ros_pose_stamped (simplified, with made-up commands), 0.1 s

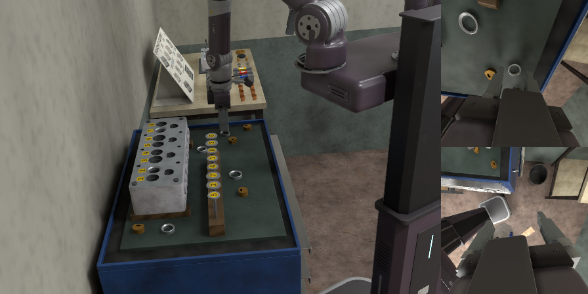R 397 11 281, 5 26 -97, 98 -20 0, 94. L 382 314 53, 1 1 -100, 89 -45 0, 45. Base. Camera -853 950 736, 78 -39 -48, -48 -87 -8
right_pose: {position: {x: 0.3966, y: 0.0111, z: 0.2811}, orientation: {x: -0.767, y: -0.628, z: -0.102, w: 0.083}}
right_gripper: {position: 0.0940}
left_pose: {position: {x: 0.3823, y: 0.3141, z: 0.0532}, orientation: {x: -0.852, y: -0.523, z: -0.005, w: 0.003}}
left_gripper: {position: 0.0448}
base: {forward: 0.0000, left: 0.0000, turn_left: 0.000}

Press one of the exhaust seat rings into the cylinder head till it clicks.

right_pose: {position: {x: 0.3958, y: 0.0114, z: 0.2811}, orientation: {x: -0.767, y: -0.628, z: -0.102, w: 0.083}}
left_pose: {position: {x: 0.3819, y: 0.3130, z: 0.0478}, orientation: {x: -0.852, y: -0.523, z: -0.006, w: 0.001}}
